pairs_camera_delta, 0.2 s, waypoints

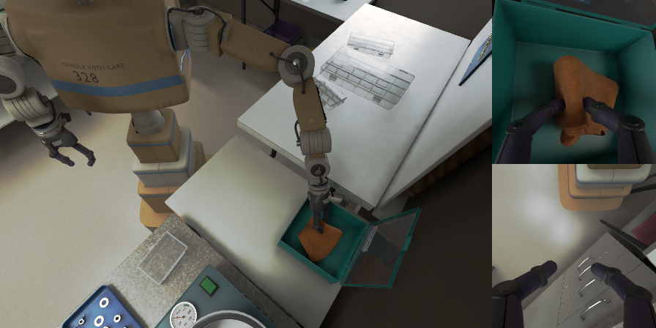R -527 -4 776, -1 59 81, 100 -1 1, 42, tips 0 -30 146, 0 29 146. L 250 203 798, 21 86 46, -56 49 -66, 18, tips 0 17 146, 0 -17 146. Base. Camera 842, 0 -52 -86

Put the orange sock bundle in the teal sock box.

R: position x=+0 y=-1 z=+0 grip=+1 thumb thumb_x=+0 thumb_y=+0 thumb_z=+0 index index_x=+0 index_y=+1 index_z=+0 | L: position x=+0 y=-3 z=-5 rotation rx=+0.0 ry=-0.1 rz=-0.1 grip=+53 thumb thumb_x=+0 thumb_y=+26 thumb_z=-2 index index_x=+0 index_y=-25 index_z=+0 | base forward=+0 left=+0 turn_left=+0.0
